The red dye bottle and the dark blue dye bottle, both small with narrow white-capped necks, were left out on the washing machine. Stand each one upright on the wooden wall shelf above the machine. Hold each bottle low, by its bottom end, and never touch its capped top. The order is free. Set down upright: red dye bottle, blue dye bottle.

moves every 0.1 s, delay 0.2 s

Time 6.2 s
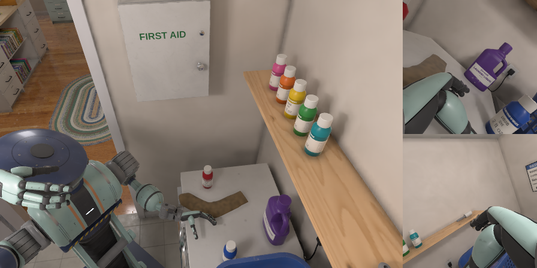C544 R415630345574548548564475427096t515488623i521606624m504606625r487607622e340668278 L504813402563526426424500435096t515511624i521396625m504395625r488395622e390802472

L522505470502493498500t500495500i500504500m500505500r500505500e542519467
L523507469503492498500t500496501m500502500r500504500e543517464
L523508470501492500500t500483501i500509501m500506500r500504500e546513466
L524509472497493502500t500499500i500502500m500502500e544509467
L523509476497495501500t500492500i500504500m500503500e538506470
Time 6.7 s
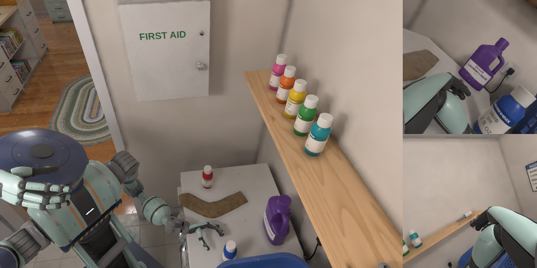C544 R415630344574548548564475427096t515488623i521606624m504606625r487607622e340668278 L517816386572526436433503426076t515497625i521407626m504405625r488405622e405810456

L521509480t500507499i500497499m500499500
L516507485
L511505489m500499500
L504503494i500499500
hold
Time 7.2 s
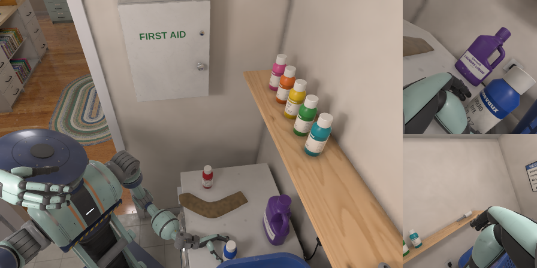C544 R415630344574548548564475427096t515488623i521606624m504606625r487607622e340668278 L528820376575525438436500423077t515499625i521407625m504407625r488406622e416812444

hold
L498500500
Lt500499500i500502500m500502500r500502500
Lt500495500i500506500m500505500r500505500
L499501499t500492500i500509500m500508500r500508500
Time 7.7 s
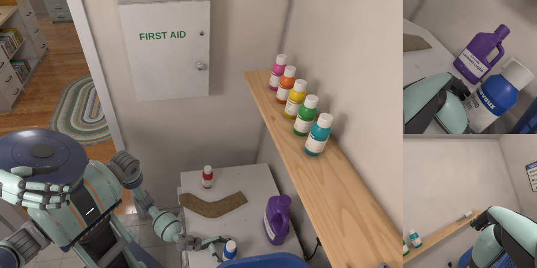C544 R415630345574548548564475427096t515488623i521606624m504606625r487607622e340668278 L529820376574525438436500423078t515499624i521407625m504407625r488406622e416812444

Lt500490500i500511500m500510500r500510500
Lt500489500i500511500m500511500r500511500
Lt500489500i500511500m500511500r500511500
Lt500501500i500501500m500504500
Lt500489499i500505499m500501499r500502500
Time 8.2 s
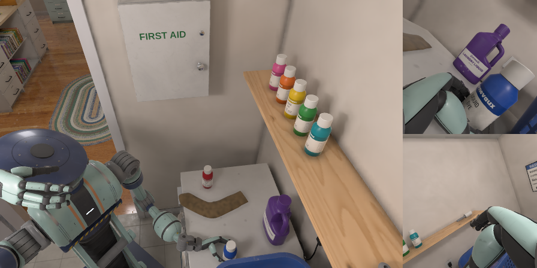C544 R415630344574548548564475427096t515488623i521606624m504606625r487607622e340668278 L529820375574525438436500423056t515490625i521420625m504419625r488420622e417812444

Lt501475496i500510498m500503498r500502500
Lt502465493i499515497m500506498r500503499
Lt502468494i499516498m500508499r500504499
L498498500t502467493i499519497m500511499r500505499
L498492501m500511498
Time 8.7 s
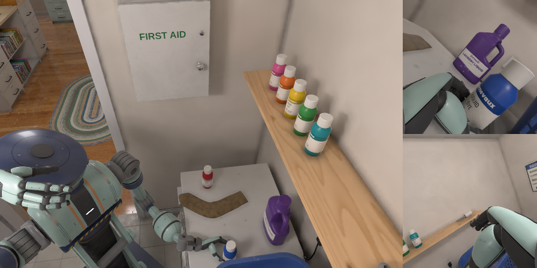C544 R415630344574548548564475427096t515488623i521606624m504606625r487607622e340668278 L529820375574525438436500423052t515487624i521421625m504420625r487422622e417812444

L498483501
L499473501e520497505
L500465501e526496508
L502457503e528495505
L504451503500501500500e528495501
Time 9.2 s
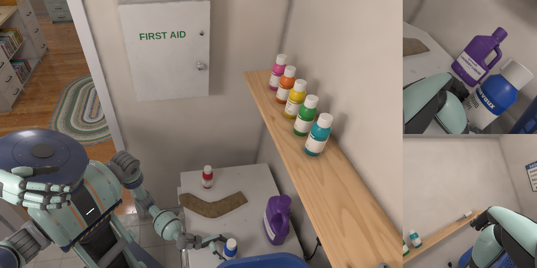C544 R415630344574548548564475427096t515488623i521606624m504606625r487607622e340668278 L529812376574526438436500423051t514488625i520422625m503421625r487423621e420811446

L506446503e531494498
L505445502e534493495
L505443501e537491491
L505443500e539490488
L504443499e540488485
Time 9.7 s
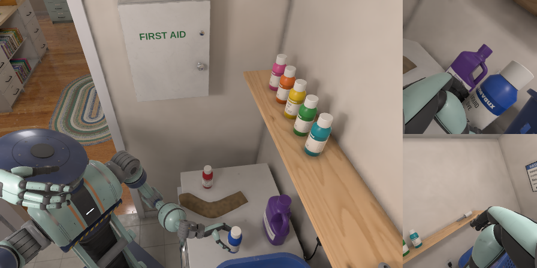C544 R415630345574548548564475427096t515488623i521606624m504606625r487607622e340668278 L532786378574526438436500424051t514488625i520422625m503421625r487423621e432809445

L504444497500501499500t504466492e541486482
L504443496e542482479
L504443495e542479476
L503443494e542475474
L503444493e540472473
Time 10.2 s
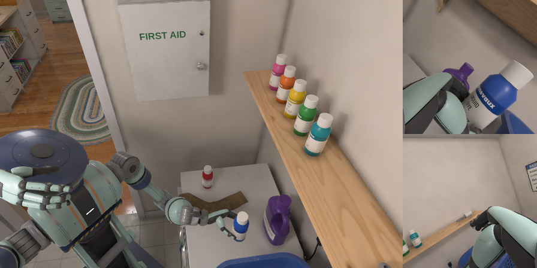C544 R415630344574548548564475427096t515488623i521606624m504606625r487607622e340668278 L536756377573526437435500424051t515487625i520422625m503421625r487423621e452802434

L503444493e539469473
L504443492e537465473
L505444491e534462474
L505443491e531459475
L505443491e528457477
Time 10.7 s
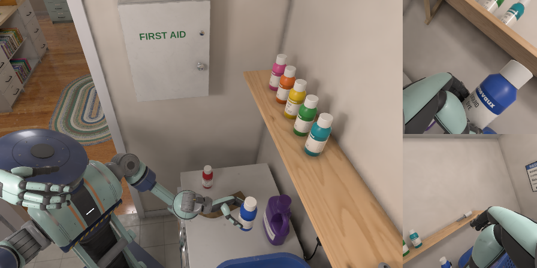C544 R415630344574548548564475427096t515488623i521606624m504606625r487607622e340668278 L540727374573526437435500424051t515487625i520422625m503421625r487423621e471785418

L506443491e525455479
L508444490e521454481
L509445489e518454484
L511445489e515453486
L513446490500501500500t502467492e513453490
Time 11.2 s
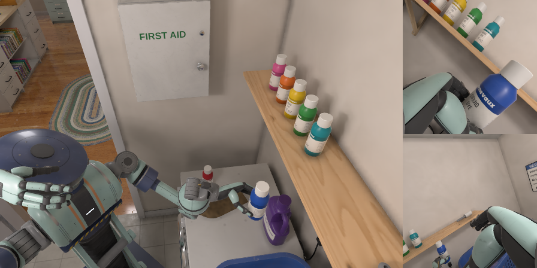C544 R415630344574548548564475427096t515488623i521606624m504606625r487607622e340668278 L546695368573526437435500424051t515487625i520422625m503421625r487423621e484760405

L517447491499502500500
L520449491499502499500
L526452492500503499500
L532457494500503499500
L539465497499503500500
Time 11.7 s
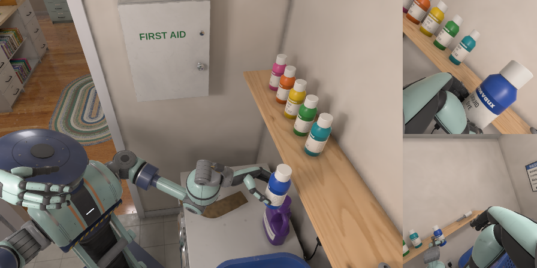C544 R415630344574548548564475427096t515488623i521606624m504606625r487607622e340668278 L555671363571526435433500426051t515487625i520422625m503421625r487423621e488733398

L544474500499503500500
L549485503499504499500
L550496507
L546507510500502499500
L540513510
